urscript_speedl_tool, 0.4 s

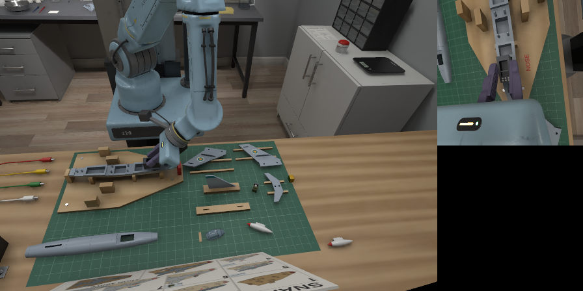R -152 508 470, -71 70 -10, -15 -1 99, 20. Base. Camera 583, 4 70 72, 100 -6 0

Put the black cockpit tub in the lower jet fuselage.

speedl(in_tool([-0.006, 0.002, 0.003, -0.01, 0.03, 0.02]), a=5)
rq_move(255)
set_base([0.000, 0.000, 0.000])
